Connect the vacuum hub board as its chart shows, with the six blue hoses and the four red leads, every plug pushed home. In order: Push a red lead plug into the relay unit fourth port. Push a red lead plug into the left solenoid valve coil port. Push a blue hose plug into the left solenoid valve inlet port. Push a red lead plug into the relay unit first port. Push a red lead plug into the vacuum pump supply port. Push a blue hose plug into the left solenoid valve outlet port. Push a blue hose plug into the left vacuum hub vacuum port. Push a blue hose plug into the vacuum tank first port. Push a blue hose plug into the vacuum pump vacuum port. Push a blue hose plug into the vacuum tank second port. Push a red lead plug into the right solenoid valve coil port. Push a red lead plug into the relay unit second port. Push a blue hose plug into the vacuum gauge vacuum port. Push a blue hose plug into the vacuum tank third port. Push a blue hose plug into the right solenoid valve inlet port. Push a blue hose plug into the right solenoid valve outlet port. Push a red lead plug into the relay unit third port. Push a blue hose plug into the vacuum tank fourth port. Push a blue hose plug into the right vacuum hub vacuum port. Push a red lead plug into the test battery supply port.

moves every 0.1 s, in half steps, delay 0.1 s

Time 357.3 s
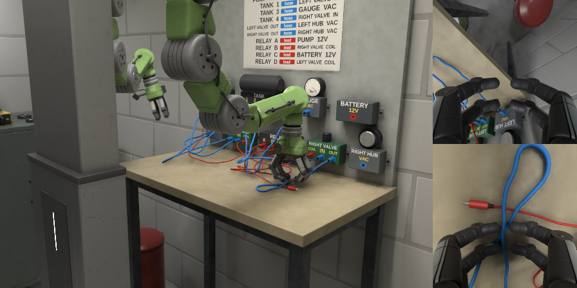C512 R561594550499600500421500561010t518487631i518513630m482514630r482486631e509532493 L447563664529596502493500600014t519515630i518485630m482485630r482515630e425516587

R497504496t500503500i500495500m500495500r500505500
R499504496t500503500i500495500m500495500r500505500
Rt500503500i500495500m500495500r500505500
Rt500504500i500499500m500495500r500505500
R499502496m500494499r500501499
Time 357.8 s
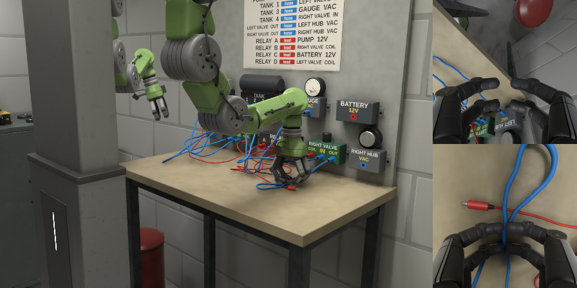C512 R561595550500600501421500561001t518492631i518509631m482508631r482491631e509533493 L447563664529596502493500600014t519515630i518485630m482485630r482515630e425516587

R492490487t500500499m500496499
R483476476t500504497i500491495m500492495r500509495
R469472462t500509493i500484490m500486490r500517490
R459478449502500500500t500513491i500480486m500481486r500522486
R454482444504500497500
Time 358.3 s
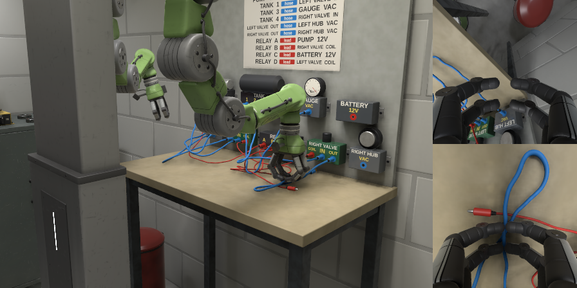C512 R558592546501600501421500561000t518493631i518509631m482507632r482490632e505533489 L448563665529596502493500600014t519515630i518485630m482485630r482515630e425516587

R454482442504500497500
R456480443505500495500
R458478445507500495500
R461478451507500495500
R466480458505500495500
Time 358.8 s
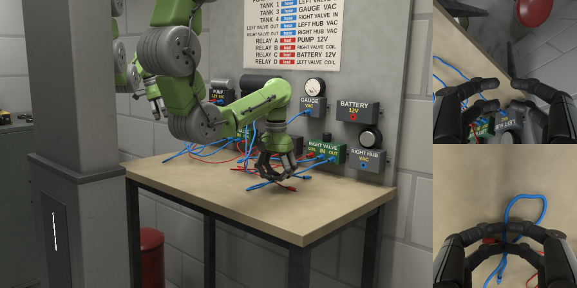C512 R547587532504600506421500561000t518493631i518509631m482507632r482491632e491535473 L447563664529596502493500600014t519515630i518485630m482485630r482515630e425516587

R480488474503500496500
R492496489
hold
hold
hold
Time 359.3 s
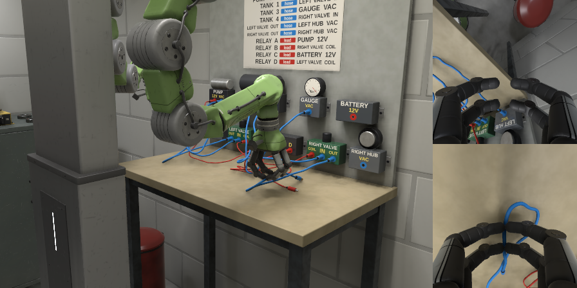C512 R542584526507599509421500561000t518493631i518509631m482507632r482491632e485534467 L447563664529596502493500600014t519515630i518485630m482485630r482515630e425516587

hold
R499500496
R499502496
hold
hold
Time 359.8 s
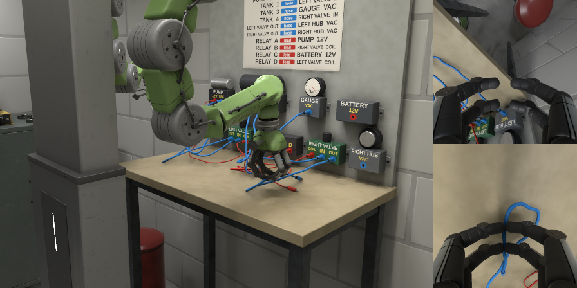C512 R543584526507599509421500561000t518493631i518509631m482507632r482491632e485534467 L447563664529596502493500600014t519515630i518485630m482485630r482515630e425516587

hold
R497472492504508497500
R496444488506516497500
R500424484507528495500
R508424483505540495500
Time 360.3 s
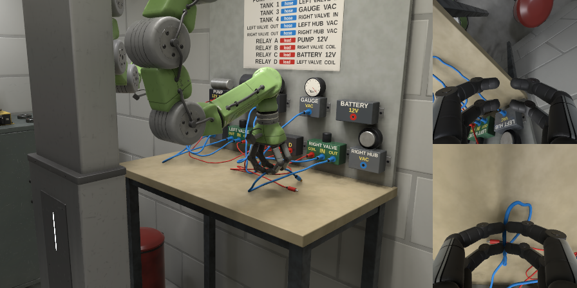C512 R542577525509599511425500567000t518493631i518509631m482507632r482491632e483533466 L448563665529596502493500600014t519515630i518485630m482485630r482515630e425516587

R520438483504548497500
R530460486500552500500
R539486487498554502500
R543510486497554504500
R538542485497544508500
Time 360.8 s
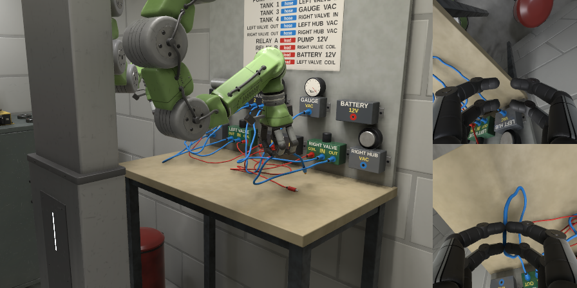C512 R549566522514599507461499592000t518493631i518509631m482507632r482491632e486531469 L447563665529596502493500600014t519515630i518485630m482485630r482515630e425516587

R529566488497532510500
R517582492498518512500
R507584495498506512500
R503580496497500510500
R502570498499500508500
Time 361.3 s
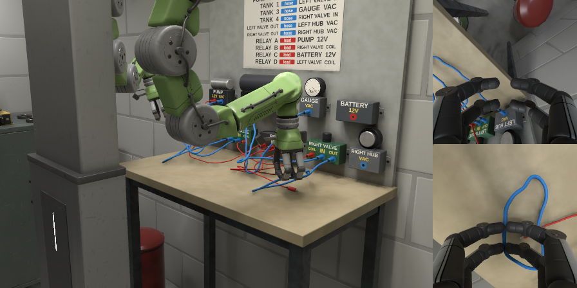C512 R555585520504600501481500598000t518493631i518509631m482507632r482491632e491535473 L447563664529596502493500600014t519515630i518485630m482485630r482515630e425516587

R502558498501500506500
R501546496501500504500
R501526496500500502500
hold
hold
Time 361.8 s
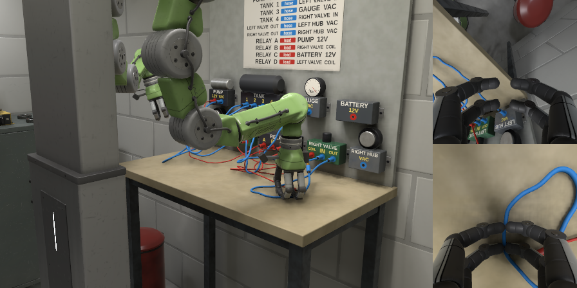C512 R555596520500600500481500598000t518493631i518509631m482507632r482491632e493537475 L447563664529596502493500600014t519515630i518485630m482485630r482515630e425516587

hold
R496492482500494502500
R492484467500488502500
R486484451499482504500
R482492444499480504500
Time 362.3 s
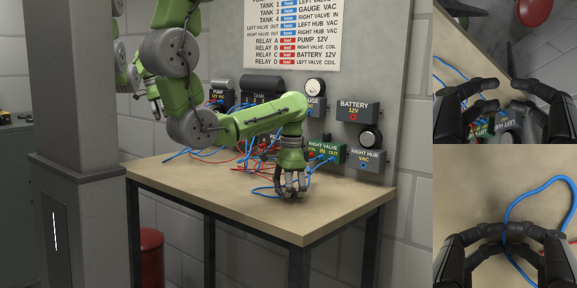C512 R554595516499600500475499597000t518493631i518509631m482507632r482491632e491537474 L448563665529596502493500600014t519515630i518485630m482485630r482515630e425516587

R483508448498476502500
R487518459500476500500
R493514477500484498500
hold
hold
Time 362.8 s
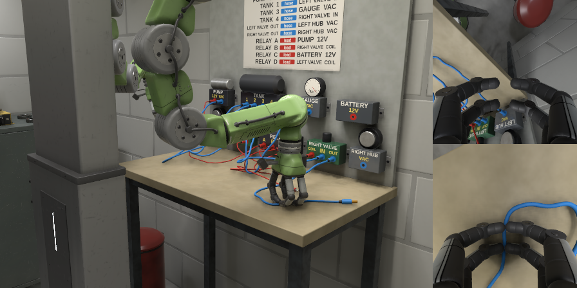C512 R551596506498600500459500591000t518493631i518509631m482507632r482491632e485536470 L447563664529596502493500600014t519515630i518485630m482485630r482515630e425516587

hold
hold
hold
hold
hold
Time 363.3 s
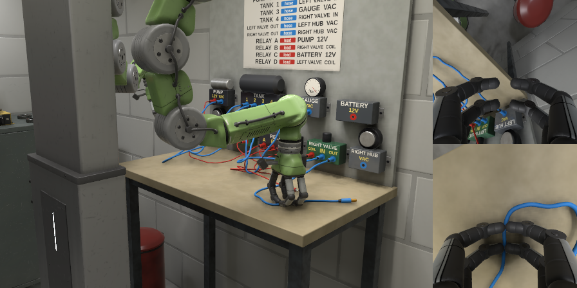C512 R551596506498600499459500591000t518493631i518509631m482507632r482491632e484536470 L447563664529596502493500600014t519515630i518485630m482485630r482515630e425516587

R497490508500506500500
R497482523500516500500
R497484539500526500500
R496494549502534498500
R497500555502536498500
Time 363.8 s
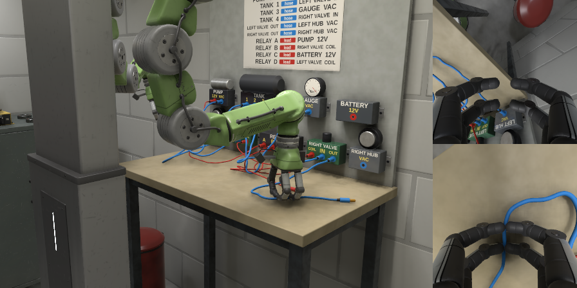C512 R551594512499600499472500596000t518493631i518509631m482507632r482491632e486536471 L447563664529596502493500600014t519515630i518485630m482485630r482515630e425516587

R497504553502536498500
R498512545500528500500
R498518531500520500500
R498512514502510500500
R501504504
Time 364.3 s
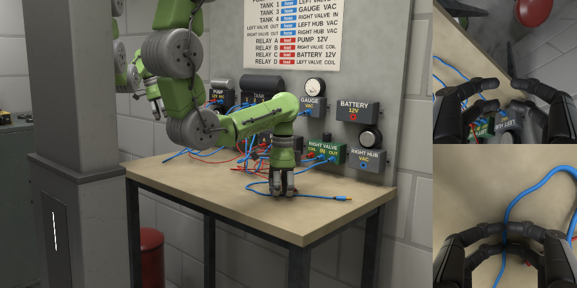C512 R550597524500600499497501600000t518493631i518509631m482507631r482491632e491538474 L448563665529596502493500600014t519515630i518485630m482485630r482515630e425516587

hold
hold
hold
R500502498m500481486r500520486
R500500498500500500500t500507495i500487491m500488491r500514491
R500498498t500498498i500498496m500500496r500502496
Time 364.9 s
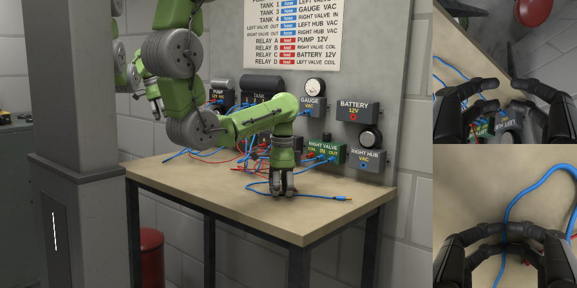C512 R550597524500600500497500600000t518493631i518509631m482507632r482491632e491538474 L447563664529596502493500600014t519515630i518485630m482485630r482515630e425516587

R500492498t500493500i500505499m500507499r500495499
R503468496t500492500i500507499m500508499r500494499
R515446492500502500500i500507501m500508501r500494501
R554446481500508500500i500503501m500503501
R593460470500514500500r500499500
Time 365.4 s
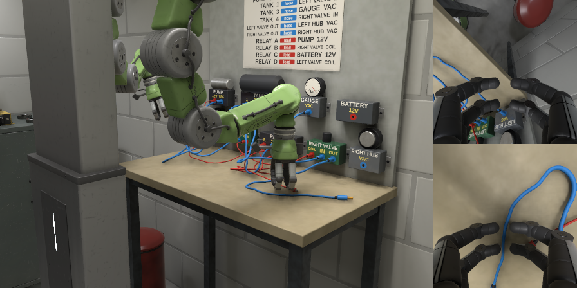C512 R552589523500600500499500600014t518485630i518515630m482515630r482485630e492537474 L447563664529596502493500600014t519515630i518485630m482485630r482515630e425516587

R616474464500518500500t500501500
R618484464500516500500
R595498473500512500500
R563510486500510500500
R527510494
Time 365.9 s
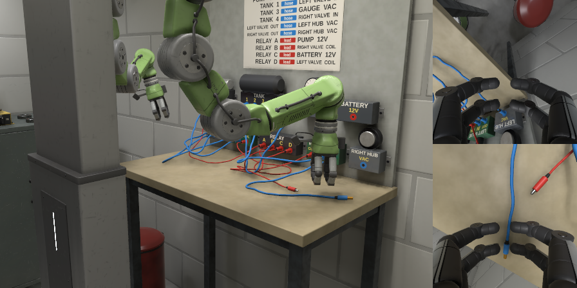C512 R579585517499600501511500599014t518485630i518515631m482515631r482485630e509534483 L448563665529596502493500600014t519515630i518485630m482485630r482515630e425516587

R508502497
hold
hold
hold
hold
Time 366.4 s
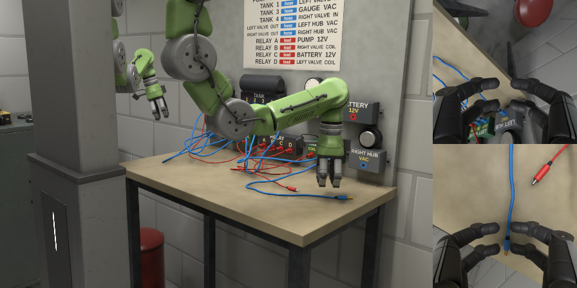C512 R581586517500600501513500599014t518485630i518515631m482515631r482485630e512534484 L447563664529596502493500600014t519515630i518485630m482485630r482515630e425516587

R502500500
hold
hold
hold
R506526501498510498500t500499500m500501500
R513550504498520498500
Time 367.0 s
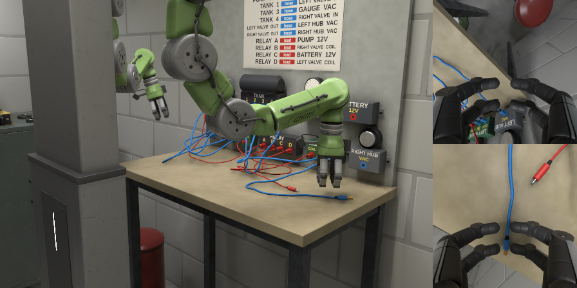C512 R582586517500600500514500599014t518485630i518515631m482515631r482485630e512534484 L447563664529596502493500600014t519515630i518485630m482485630r482515630e425516587

R511556505500518500500
R506544501
R500526500
hold
Ri500501501r500499501
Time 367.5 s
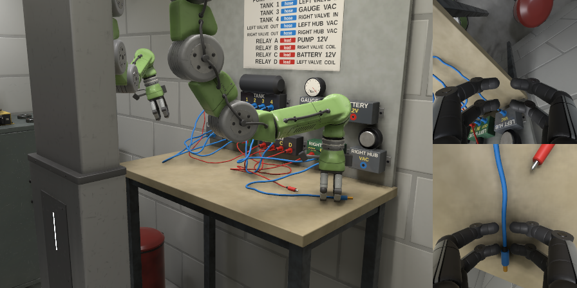C512 R584597518500600500523500597014t518485630i518515630m482515630r482485630e514535485 L448563664529596502493500600014t519515630i518485630m482485630r482515630e425516587

Ri500502501
R497504496500500500500t500502501i500498501m500498501r500502501
Rt500505501i500496501m500496501r500504501
R499504496m500495500r500505500
Rt500504500i500495500m500495500r500505500
Rt500503500i500495500m500495500r500505500
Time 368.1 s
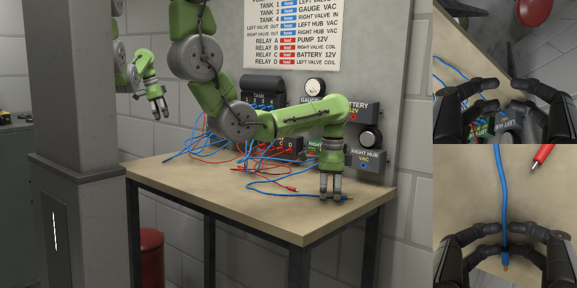C512 R584597518501600500523500597007t518489631i518512631m482512631r482488631e514535485 L447563664529596502493500600014t519515630i518485630m482485630r482515630e425516587

Rt500503500i500495500m500501500r500499500
Rt500504500i500495500m500501500r500499500
Rt500504500i500494500
Rt500502498i500495497m500495497r500505497
Rt500508494i500486491m500485492r500515492
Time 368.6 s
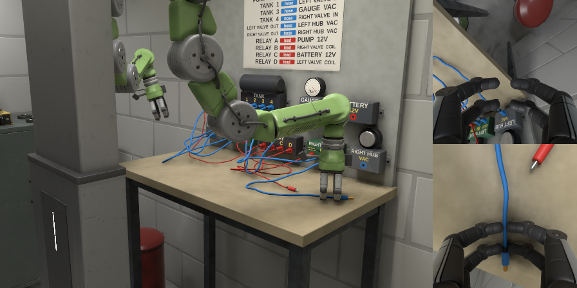C512 R584597518500600500523500597002t518492631i518509631m482512631r482488631e514535485 L447563664529596502493500600014t519515630i518485630m482485630r482515630e425516587

Rt500514489i500478483m500478485r500522485
Rt500515489i500476482m500477483r500523483
hold
R497498496m500478484r500522484
R497476496500496500500
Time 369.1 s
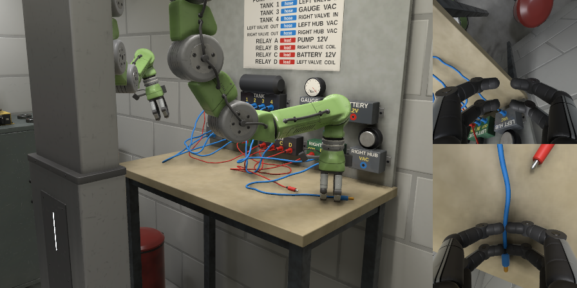C512 R584597518500600500523500597000t518493629i518508629m482509629r482491629e514535485 L447563664529596502493500600014t519515630i518485630m482485630r482515630e425516587

R499446494500488500500t501513492i500478486m500480487r500520487
R505410493500474500500t501509494i500483490m500485491r500515491
R505386491500462500500t500507496i500487493m500489494r500512494
R507374491500454500500t500509495i500485491m500486492r500514492
R507372489500450500500t500511493i500482488m500483489r500517489
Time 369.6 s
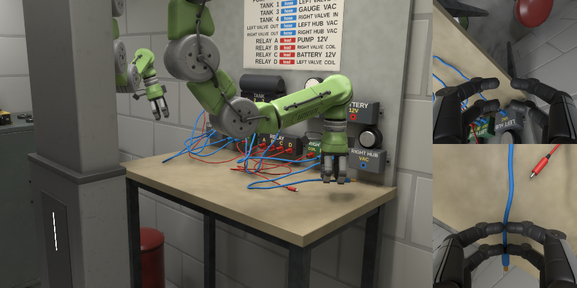C512 R584581517501600500507500600000t518492630i518508630m482509630r482491630e515532485 L448563664529596502493500600014t519515630i518485630m482485630r482515630e425516587

R509372491498448502500t500512491i500480486m500481487r500519487
R511372490498446502500t500514490i500478484m500479485r500521485
R513372492500442502500t500515489i500476482m500477483r500523483
R513386492500440500500
R512458498500450500500e504428501 Le500502502
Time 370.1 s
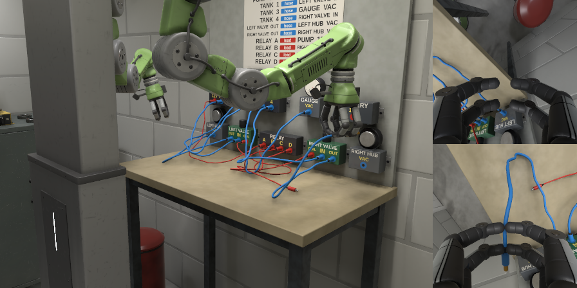C512 R587548515501600500461500592000t518492630i518508630m482509629r482491629e520514486 L448563664529596502493500600014t519515630i518485630m482485630r482515630e425516587

R513536504498462500500e500482502
R514594516500476500500e503534506 Le500502502
R515618524500488500500
R521620536502492500500
R528614547502492498500
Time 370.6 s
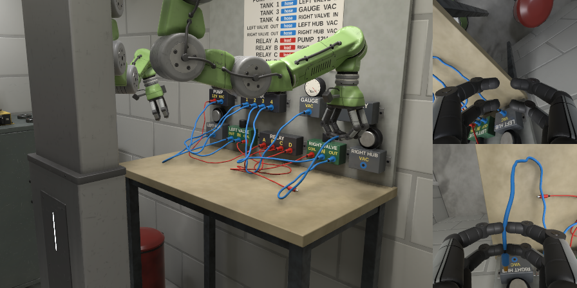C512 R590557518500600499435500576000t518492630i518508630m482508629r482491629e522511487 L447563664529596502493500600014t519515630i518485630m482485630r482515630e425517587

R534600556502492498500
R538586561502492498500
R544558557
R542532545
R526510527
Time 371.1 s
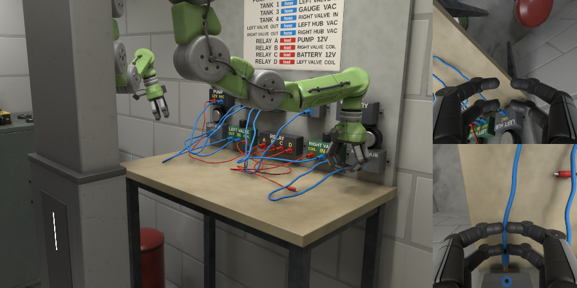C512 R599581532499600499430500571000t518492630i518508630m482508629r482491629e532517495 L448563664529596502493500600014t519515630i518485630m482485630r482515630e425517587

R509502509
Rt500514491i500478485m500479486r500521486
Rt500510494i500483490m500484491r500516491
Rt500507496i500488493m500489494r500511494
Rr500512494
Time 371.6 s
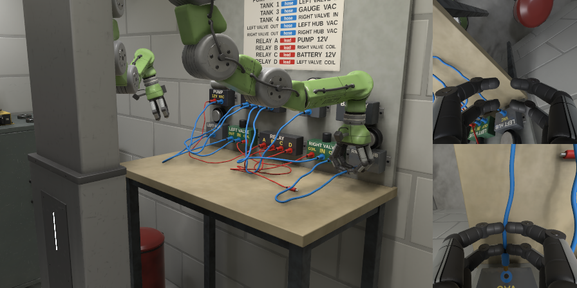C512 R603582535500600500430500572000t518492630i518508630m482509630r482491630e535516498 L447563664529596502493500600014t519515630i518485630m482485630r482515630e425517587

hold
R502498502
R505498505
R507496507
R509498509500498500500
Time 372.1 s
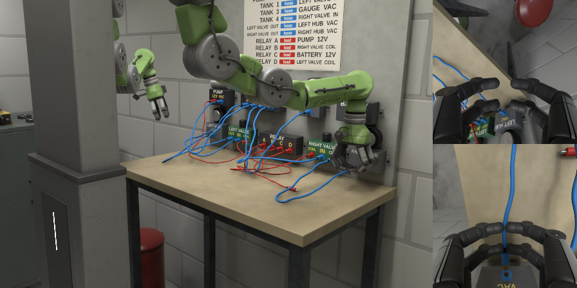C512 R603582536500600500430500572000t518492630i518508630m482509630r482490630e535516498 L448563664529596502493500600014t519515630i518485630m482485630r482515630e425517587

R511498509
R509500509
R509498509502500498500
R511498509503500496500
R511496509505500493500t500509494i500485491m500486491r500515491
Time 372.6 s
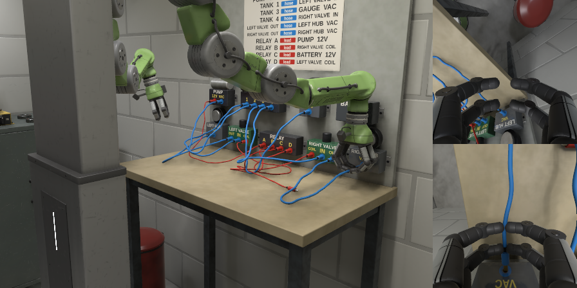C512 R605583538500600500430500571000t518492630i518508630m482509630r482490630e538514500 L448563664529596502493500600014t519515630i518485630m482485630r482515630e425517587

Rt500511493i500483489m500484489r500517489
R511494509t500512492i500481487m500481487r500519487
Rt500514490i500479485m500479485r500521485
Rt500515489i500477483m500477483r500523483
R513492508i500476482r500524483
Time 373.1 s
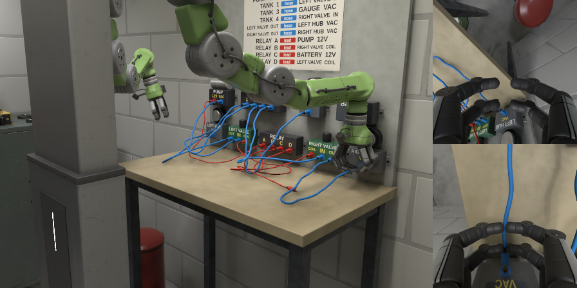C512 R605583539502600502430500571000t518492630i518508630m482509630r482491630e537515500 L447562664529596502493500600014t519515630i518485630m482485630r482515630e425517587

Rt500515489
hold
R509492505500500500500
R500492498
R490494489498500502500
